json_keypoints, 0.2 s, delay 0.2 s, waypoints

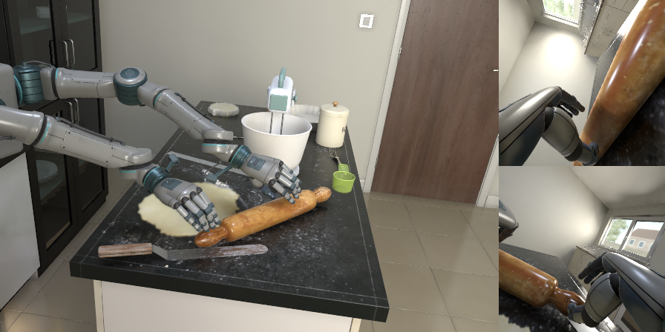R 731 111 69, 59 12 -80, 78 -33 53, 48, tips 15 16 122, 21 79 123, 5 79 123, -13 80 119, -28 81 107. L 827 330 67, 48 44 -76, -87 37 -33, 61, tips 15 -8 122, 21 -83 123, 4 -86 123, -12 -86 120, -27 -87 105. Camera 1179 -668 616, -38 83 -41, 89 44 8
{"right": {"points": [659.5, 97.0, 164.8, 704.0, 122.1, 51.0, 757.0, 99.8, 87.1], "thumb": [15.1, 16.2, 122.3], "index": [20.8, 79.4, 123.2], "middle": [4.5, 78.8, 122.6], "ring": [-12.6, 79.6, 119.3], "little": [-27.6, 80.6, 106.7]}, "left": {"points": [769.3, 276.3, 158.3, 791.3, 344.6, 53.8, 861.9, 314.8, 80.9], "thumb": [14.9, -8.2, 121.9], "index": [21.0, -83.1, 123.2], "middle": [3.8, -85.9, 122.9], "ring": [-12.2, -86.5, 119.6], "little": [-27.4, -87.1, 104.9]}}

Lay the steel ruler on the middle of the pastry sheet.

{"right": {"points": [637.6, 51.8, 205.1, 681.4, 77.3, 91.1, 734.9, 55.1, 127.0], "thumb": [15.3, 16.3, 121.4], "index": [22.6, 79.9, 122.3], "middle": [4.5, 78.7, 122.6], "ring": [-12.6, 80.0, 119.4], "little": [-27.6, 80.8, 106.6]}, "left": {"points": [751.9, 266.9, 218.2, 782.3, 331.8, 117.4, 835.1, 309.7, 137.3], "thumb": [14.9, -18.8, 122.0], "index": [21.0, -73.4, 123.4], "middle": [3.8, -73.9, 122.9], "ring": [-12.2, -75.5, 119.6], "little": [-27.4, -78.2, 107.5]}}
